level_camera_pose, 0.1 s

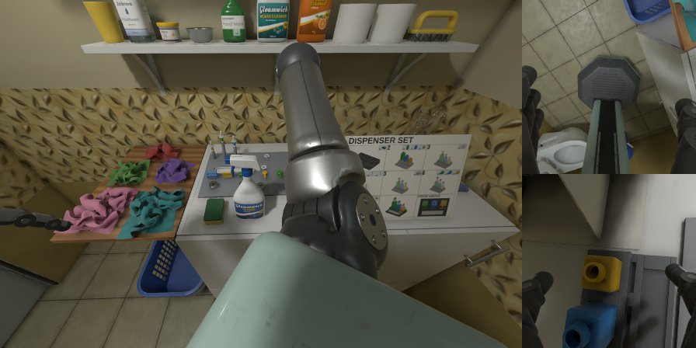R 278 419 599, 35 77 -53, -94 27 -23, 110, tips 0 -65 145, 23 102 130, 0 63 147, -23 102 129. L -391 274 100, 0 100 0, 49 0 87, 126, tips 0 76 145, 23 -74 147, 0 -74 147, -23 -74 147. Base. Head -61 42. Camera 1405, 0 68 74, 100 0 0
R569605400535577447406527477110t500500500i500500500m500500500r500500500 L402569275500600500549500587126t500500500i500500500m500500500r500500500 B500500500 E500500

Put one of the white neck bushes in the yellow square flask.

R561607391542576451411526463094t500507500m500490500 L402568275500600500549500587126
